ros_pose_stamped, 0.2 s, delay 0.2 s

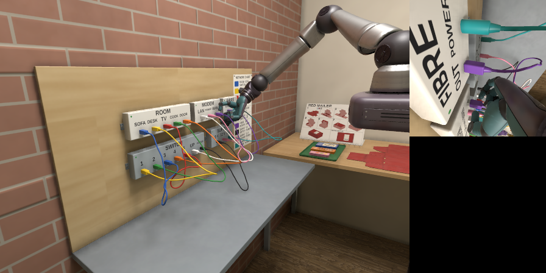R 658 27 1121, 53 84 -6, -8 -2 -100, 15, tips 17 25 107, 17 69 107, 6 43 72, -10 41 62, -22 39 59. Base. Camera 56 868 1278, 61 -75 -24, -78 -62 -4
pose: {position: {x: 0.6585, y: 0.0273, z: 1.1209}, orientation: {x: -0.694, y: 0.224, z: -0.172, w: 0.663}}
gripper: {position: 0.0155}
thumb: {thumb_x: 0.0175, thumb_y: 0.0254, thumb_z: 0.1069}
index: {index_x: 0.0170, index_y: 0.0687, index_z: 0.1075}
middle: {middle_x: 0.0063, middle_y: 0.0431, middle_z: 0.0716}
ring: {ring_x: -0.0099, ring_y: 0.0411, ring_z: 0.0625}
little: {little_x: -0.0218, little_y: 0.0386, little_z: 0.0585}
base: {forward: 0.0000, left: 0.0000, turn_left: 0.000}

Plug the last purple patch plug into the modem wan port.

pose: {position: {x: 0.6392, y: 0.0266, z: 1.1202}, orientation: {x: -0.679, y: 0.207, z: -0.205, w: 0.674}}
gripper: {position: 0.0135}
thumb: {thumb_x: 0.0173, thumb_y: 0.0267, thumb_z: 0.1059}
index: {index_x: 0.0170, index_y: 0.0667, index_z: 0.1075}
middle: {middle_x: 0.0063, middle_y: 0.0435, middle_z: 0.0748}
ring: {ring_x: -0.0099, ring_y: 0.0411, ring_z: 0.0645}
little: {little_x: -0.0215, little_y: 0.0387, little_z: 0.0588}
base: {forward: -0.0002, left: 0.0000, turn_left: 0.000}
